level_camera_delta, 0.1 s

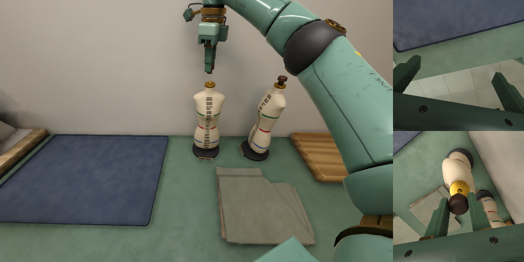R 44 165 511, -1 100 0, 36 1 93, 28. L -533 264 179, 0 100 0, 88 0 -48, 110. Base. Camera 581, 0 66 75, 100 0 0

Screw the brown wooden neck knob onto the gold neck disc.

R498500500500500500472 L498501500500500500500
